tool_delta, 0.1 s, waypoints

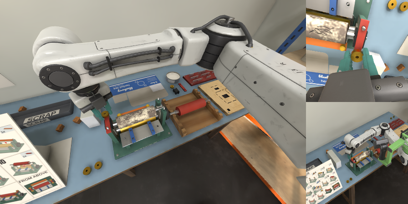R -180 317 212, 0 100 0, -70 0 -71, 26. Base. Head -25 50. Camera 479, 0 76 64, 100 0 0

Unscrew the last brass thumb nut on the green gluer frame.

R500501499500500409506 B500500500 E502500
